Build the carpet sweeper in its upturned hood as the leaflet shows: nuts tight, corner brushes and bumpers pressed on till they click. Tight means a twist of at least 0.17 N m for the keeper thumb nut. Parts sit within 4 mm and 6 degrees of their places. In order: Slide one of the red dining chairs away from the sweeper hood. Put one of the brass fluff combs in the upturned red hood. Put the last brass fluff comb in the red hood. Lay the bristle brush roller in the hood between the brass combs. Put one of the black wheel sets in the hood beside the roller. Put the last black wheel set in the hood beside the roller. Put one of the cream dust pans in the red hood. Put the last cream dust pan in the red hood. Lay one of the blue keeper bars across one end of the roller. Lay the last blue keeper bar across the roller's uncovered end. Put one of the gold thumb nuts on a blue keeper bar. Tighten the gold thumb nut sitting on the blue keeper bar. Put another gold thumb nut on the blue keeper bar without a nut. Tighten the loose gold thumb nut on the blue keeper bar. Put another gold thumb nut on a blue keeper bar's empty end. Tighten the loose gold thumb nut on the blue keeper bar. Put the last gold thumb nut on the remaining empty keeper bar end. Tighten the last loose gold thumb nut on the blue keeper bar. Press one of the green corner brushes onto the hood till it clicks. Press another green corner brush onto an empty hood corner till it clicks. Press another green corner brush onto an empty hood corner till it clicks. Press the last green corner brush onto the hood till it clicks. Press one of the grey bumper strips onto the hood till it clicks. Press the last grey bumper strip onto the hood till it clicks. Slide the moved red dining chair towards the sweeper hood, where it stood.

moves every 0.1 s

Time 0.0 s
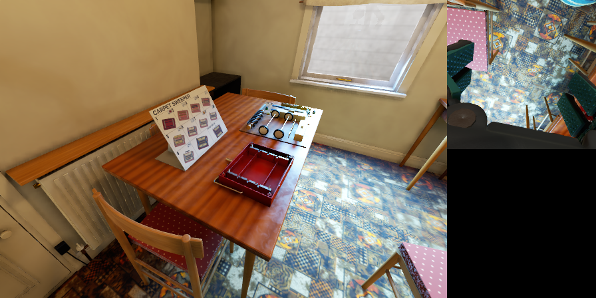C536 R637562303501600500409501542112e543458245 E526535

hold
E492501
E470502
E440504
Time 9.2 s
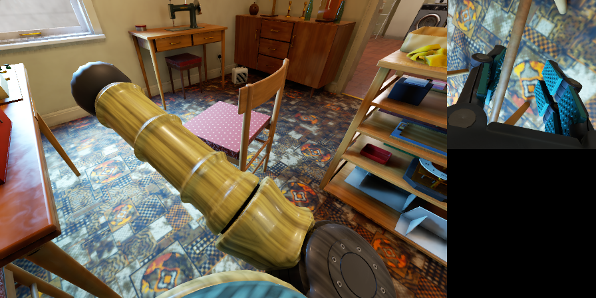C541 R481692431537586535454550427051e434546345 E454540

R514525513505500498500
R511520511503499498500
R511517512503499498500
R512516511503500498500
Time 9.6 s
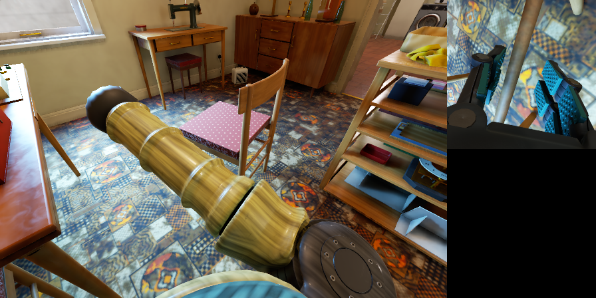C541 R486701437540583539455555429051e432559348 E454540

R511516511503500499500
R511516511503500499500
R510513509
R506509507501500499500
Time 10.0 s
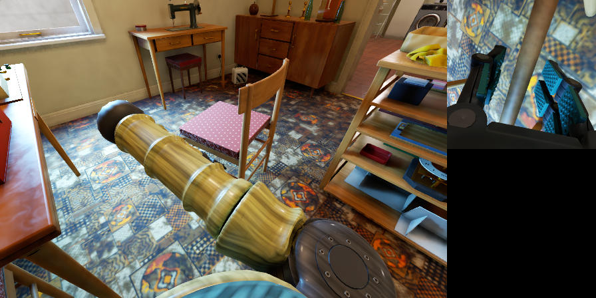C541 R491708441541581542456558431051e433568351 E454540

R503504503
hold
R500499500
R500500500501500500460
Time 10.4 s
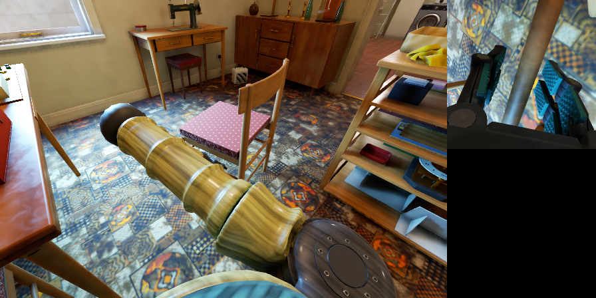C541 R492709442542580542456559432051e433570351 E454540

R500500500500500500460
R500499500500500500460
R500499500500500500468
hold
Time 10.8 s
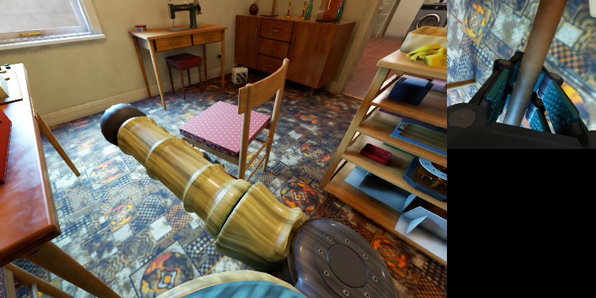C541 R492710443542580542456559432012e433571351 E454540

hold
hold
hold
R500496500
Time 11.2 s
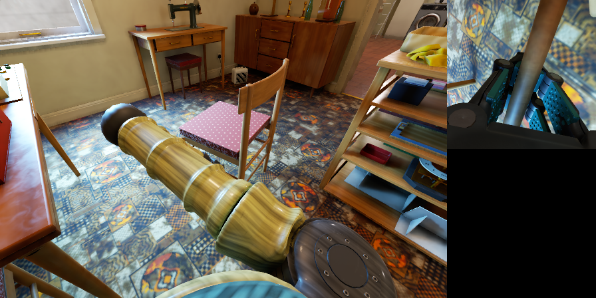C541 R492710443542580542456558432012e433571351 E454540

R501494501
R502492503
R502489504
R503487505
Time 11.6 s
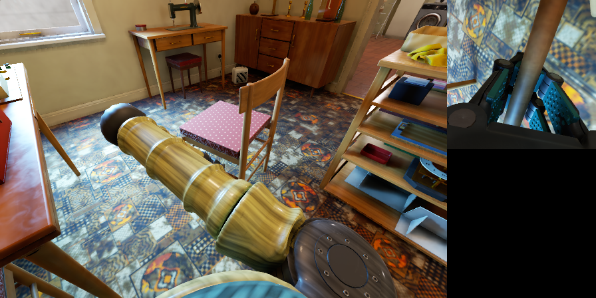C541 R493709443542580543457559432012e433571351 E454540

R503487506
hold
hold
R500492503
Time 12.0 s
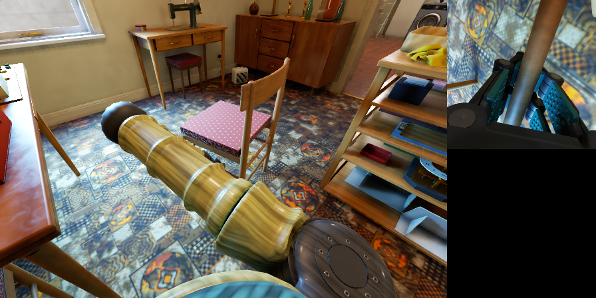C541 R493708443542580543457559432012e434570351 E454540

hold
R501492504
R505492509
R511492516
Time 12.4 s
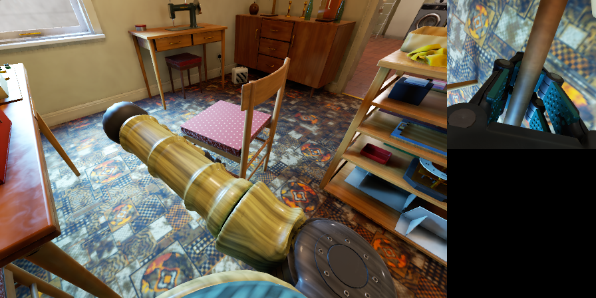C541 R494708445542580543457559432012e434570352 E454540

R516491523
R519491527
R521491529
R522492529
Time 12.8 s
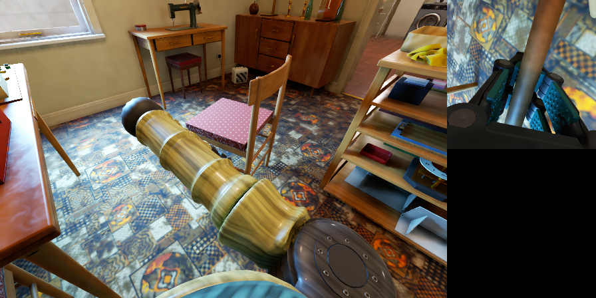C541 R502708456542580543457559431012e442571361 E454540

R520487528
R520487528
R520488529
R521491529
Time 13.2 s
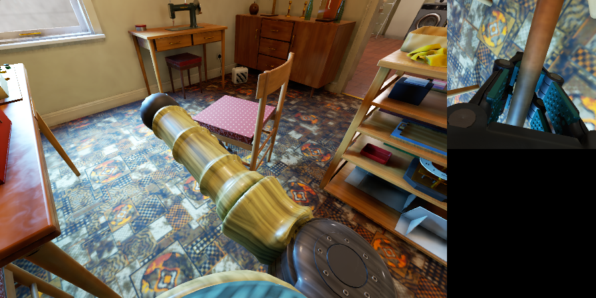C541 R510707467542580542458559431012e451571369 E454540

R521492529e524501518
R521491529501501501500
R521491529
R522491528
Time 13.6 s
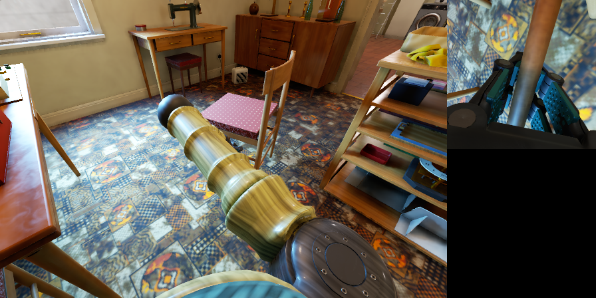C541 R519708479542580543458559431012e461576376 E454540

R521490528
R521490529
R521489529
R522490529
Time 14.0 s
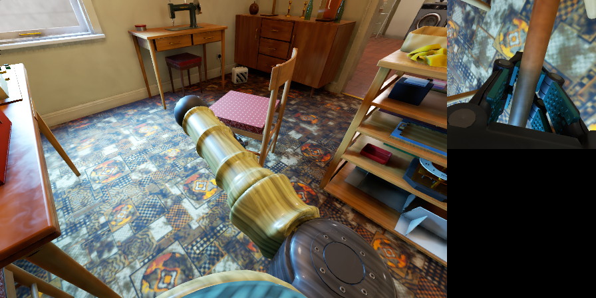C541 R528708491542580543458559431012e472579383 E454540

R521490528
R521490529
R521490529
R522489529
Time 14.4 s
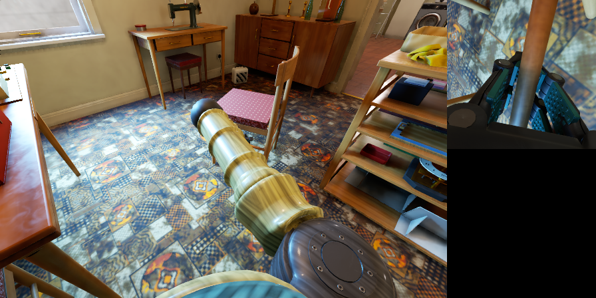C541 R537708502543580542459559431013e483584389 E454540

R521490528
R520490527
R516492522
R512493516
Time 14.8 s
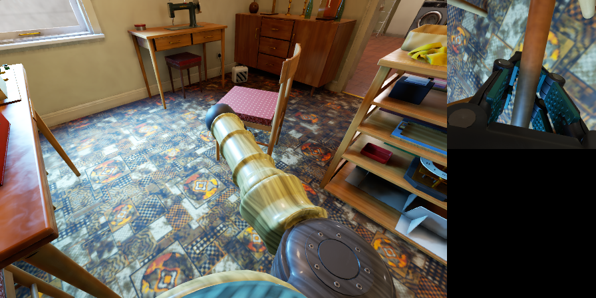C541 R543710511542580542458559431013e494591391 E454540

R506494509
R501494503
R499495501
R499491500
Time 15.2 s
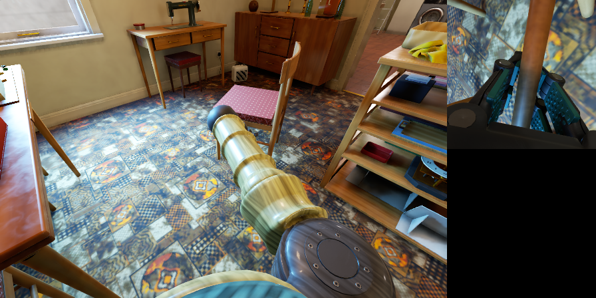C542 R543711511542580543458559431012e494593391 E454540

R499491500
R499491500500502502500
hold
hold
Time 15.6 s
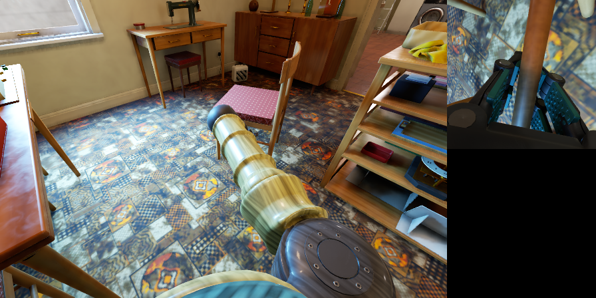C542 R543711511542580543458559431012e494592390 E454540

R499492500500501502500
R498493500500499502500
R498495500500496502500
R499497500500494501500
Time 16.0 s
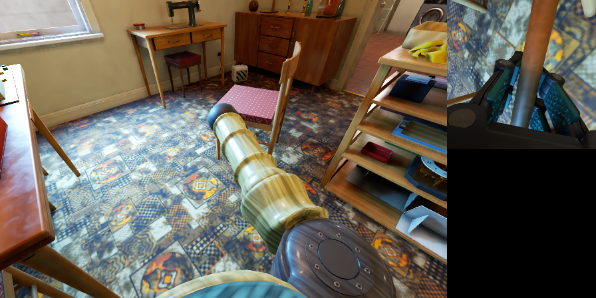C542 R542711511539580545461559429012e495591391 E454540

R499498500500495501500
R500499500
R500499500499499501500
R501503500499499501534
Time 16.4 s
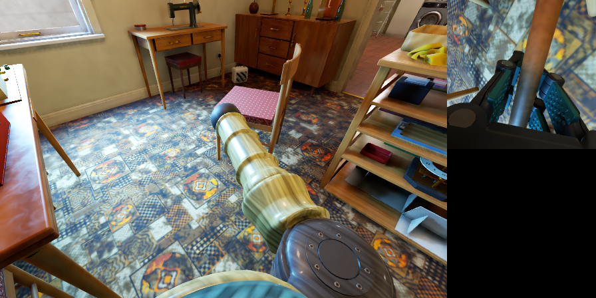C541 R544711514537580547464559428011e499591393 E454540

hold
hold
hold
hold
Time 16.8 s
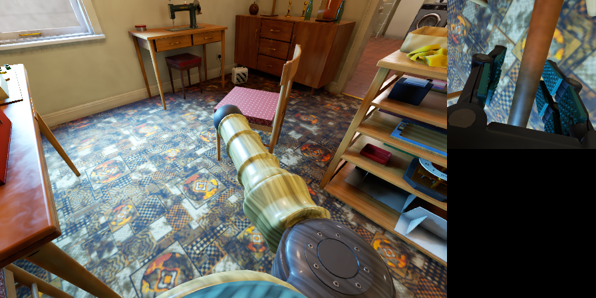C541 R545712514537580547464559428050e502593395 E454540

hold
R499497499
R496493495
R492486491
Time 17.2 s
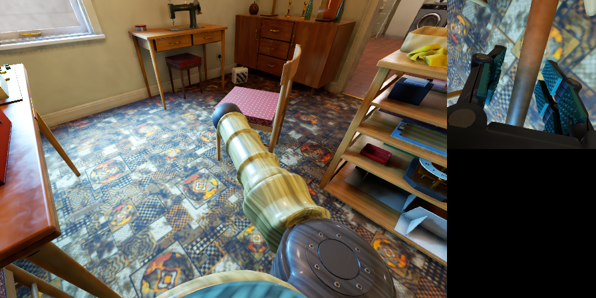C541 R544711513536581547464558427050e501591394 E454540

R488479486
R486476482
R485475482e475470493
R486475480499500500500
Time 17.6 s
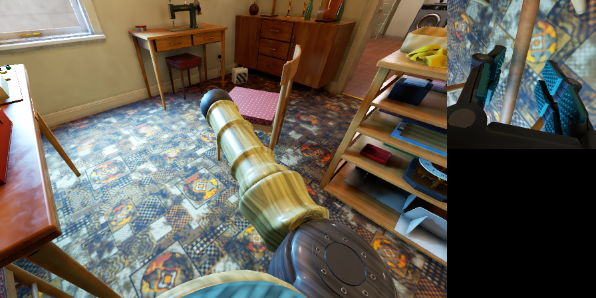C541 R538700506536580547464559428050e492577392 E454540

R483471475496501502500
R480465470494502504503
R478463466493502505500
R478464465492502505505
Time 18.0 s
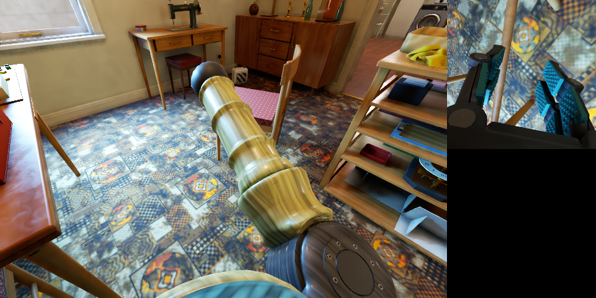C541 R530686492532586540459551424055e487555388 E454540

R479463464491502505500
R478463464491502506500
R477463464491502506500
R477463463491503506503
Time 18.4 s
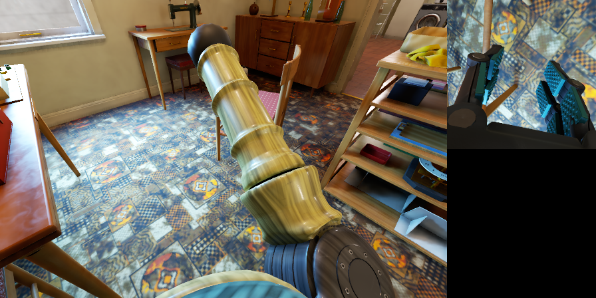C541 R521670476526592528453538420058e489531381 E454540

R477463463491503506500
R478463464492502506504e503458478
R477464464493502505500e500461475
R477465463494502504505e499462473
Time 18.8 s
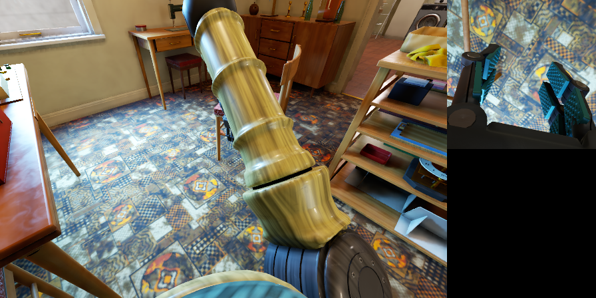C541 R512654460519597518448526419066e490512371 E454540

R477465462495502503500
R477465463496502503505
R476465463497502503500
R476466463497502502504
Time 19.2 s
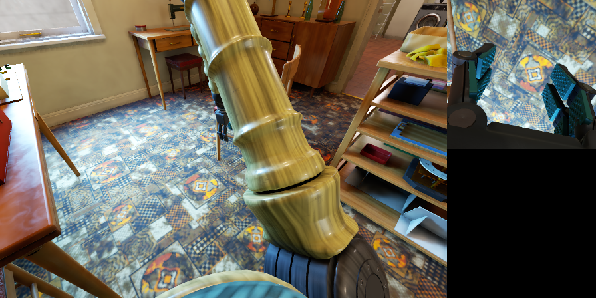C541 R502639443515598514445520419076e489495357 E454540

R476466462497502502500
R476466462497502502505
R476466462497502503500e493472461
R476466462497502503505e494474460
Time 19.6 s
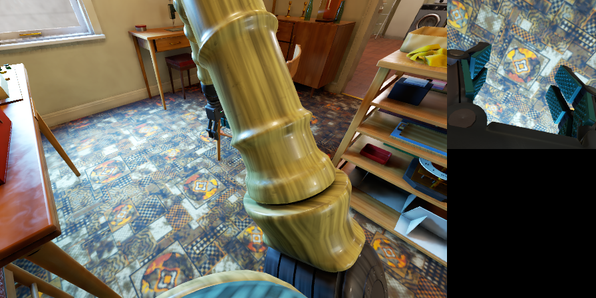C541 R492624426511599511442515420086e486482340 E454540

R476466463497502502500e497475460
R477466463497502502505e498477459
R476467462497502503500e499478458
R475466462497502503504
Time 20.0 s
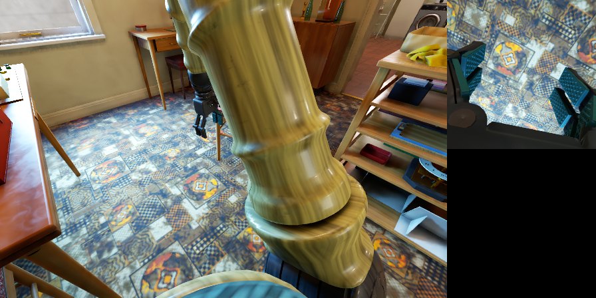C541 R482610410508599507439511422096e485471321 E454540

R476466462497502502500
R476466462497502502505
R476466463497501503500
R476466462497501503505
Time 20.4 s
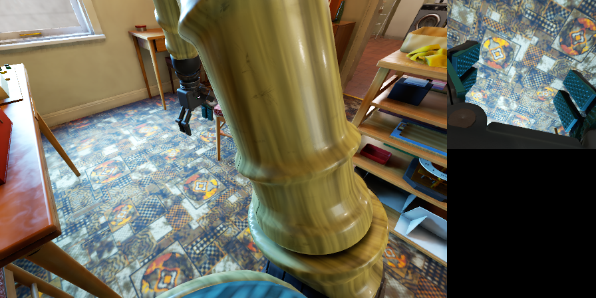C541 R472595393504600504437506423105e486463301 E454540

R476466462497502503500e502489454
R476467463497502502503
R479470467497502502500
R482475472497501502500
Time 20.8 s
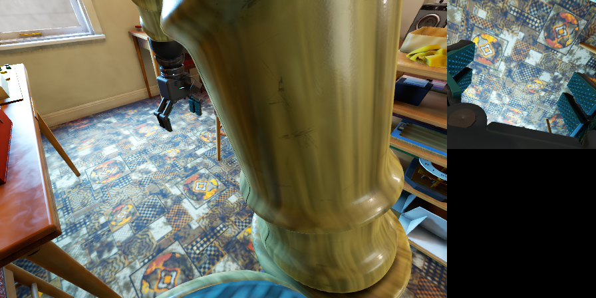C541 R463581378501600502434502425110e487459281 E454540

R487482480498501502500
R491489488
R495495495
hold
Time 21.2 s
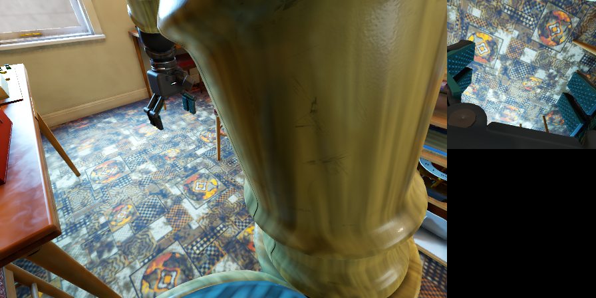C541 R460577373500600501434501425110e489458274 E454540

hold
hold
R500499500
R500496500e499497500
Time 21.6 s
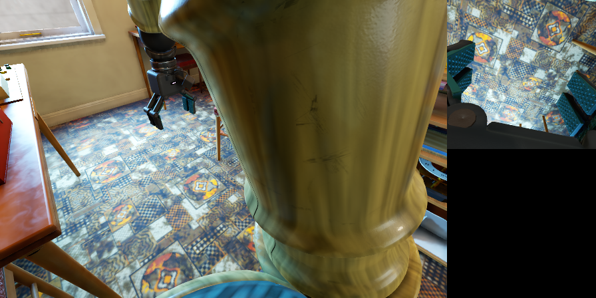C541 R460577373500600500434500425111e489458274 E454540

R500492500e498492500
R500488499e499488501
R500485499e500484501
R500480500e500481501
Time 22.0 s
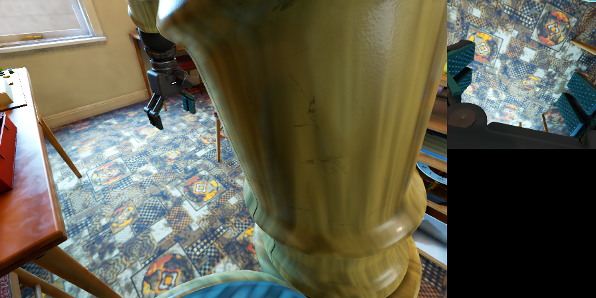C541 R460577373500600500434500425111e488459274 E454540

R500477500e500479500
R500474500e501479499
R500474500e501479498
R500477500e500480500
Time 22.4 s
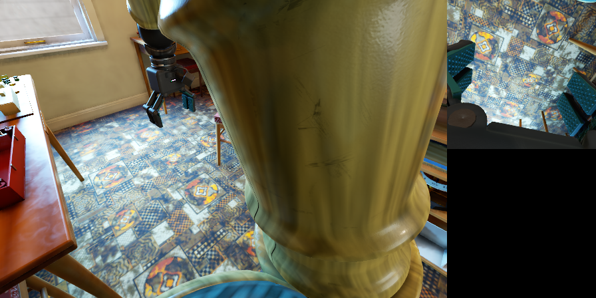C541 R460575373500600500434500425110e489459273 E454540

R500480500e500480501
R500481500e500480501
R500480499e500480500
R500480499e499480501
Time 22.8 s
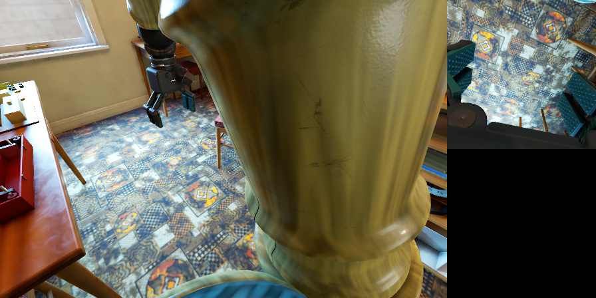C541 R460575373500600500434500425111e489459273 E454540

R500479500e499479501
R500478500e500479501
R500480500e500479501
R500479500e500479501
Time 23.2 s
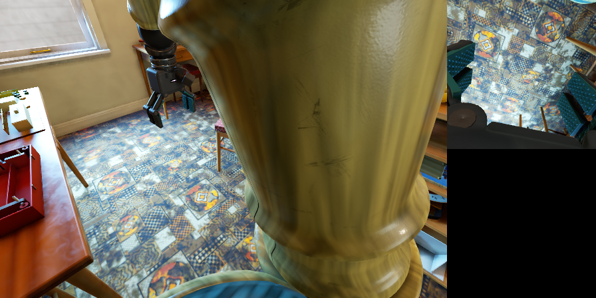C541 R460576373500600500434500425110e489459273 E454540

R499478500e500479500
R500479499e500480500
R500481499e499480501
R500480500e500479501
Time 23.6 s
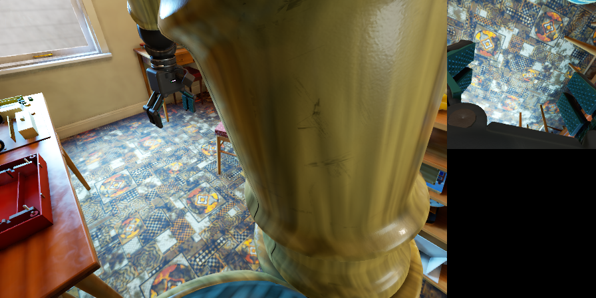C541 R460576373500600500434500425111e489459273 E454540

R500478500e500479501
R500478500e500479500
R500478500e500479500
R500479500e500479501
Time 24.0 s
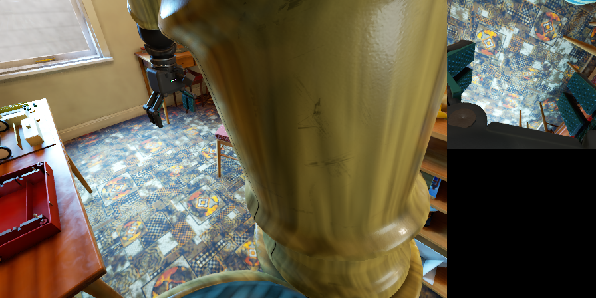C541 R460575373500600500434500425110e489459273 E454540

R500479499e500479500
R500479499e500479500
R500479500e499480501
R500479500e499480501
